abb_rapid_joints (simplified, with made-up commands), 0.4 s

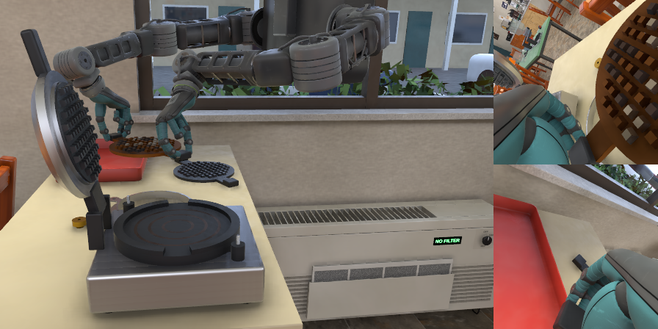R joints 84 11 -96 42 105 -115 -162, 575 -154 976, -1 6 -100, -97 -24 -1, 28, tips 16 24 124, 24 67 125, 6 67 125, -11 43 56. L joints 77 24 -92 104 39 -108 80, 517 105 980, -9 40 -91, -97 -24 0, 28, tips 15 -24 124, 23 -67 126, 6 -67 125, -10 -43 56. Torso joints 389. Base. Camera 1020 997 1261, -59 -75 -29, -79 61 2
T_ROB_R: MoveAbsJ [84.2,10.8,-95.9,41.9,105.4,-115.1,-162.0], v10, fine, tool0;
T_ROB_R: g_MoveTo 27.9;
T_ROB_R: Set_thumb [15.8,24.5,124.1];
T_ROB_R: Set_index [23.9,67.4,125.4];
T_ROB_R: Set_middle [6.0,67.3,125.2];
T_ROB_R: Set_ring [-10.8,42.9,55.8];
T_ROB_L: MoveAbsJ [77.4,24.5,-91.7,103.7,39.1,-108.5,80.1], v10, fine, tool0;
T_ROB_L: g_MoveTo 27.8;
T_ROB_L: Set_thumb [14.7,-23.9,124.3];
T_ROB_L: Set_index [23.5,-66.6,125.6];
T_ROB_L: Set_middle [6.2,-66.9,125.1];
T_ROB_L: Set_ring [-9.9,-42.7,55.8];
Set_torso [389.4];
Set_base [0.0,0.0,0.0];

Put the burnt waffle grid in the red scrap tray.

T_ROB_R: MoveAbsJ [84.4,10.3,-95.9,40.8,105.2,-115.3,-162.3], v150, fine, tool0;
T_ROB_R: g_MoveTo 13.4;
T_ROB_R: Set_thumb [18.3,57.8,111.7];
T_ROB_R: Set_index [21.8,50.1,120.0];
T_ROB_R: Set_middle [5.4,51.4,118.7];
T_ROB_R: Set_ring [-10.8,43.0,55.8];
T_ROB_L: MoveAbsJ [77.6,24.5,-91.6,103.2,39.3,-108.4,79.6], v100, fine, tool0;
T_ROB_L: g_MoveTo 13.2;
T_ROB_L: Set_thumb [18.8,-58.0,111.2];
T_ROB_L: Set_index [21.7,-48.3,119.3];
T_ROB_L: Set_middle [5.9,-51.5,118.2];
Set_base [-17.1,10.3,-4.8];
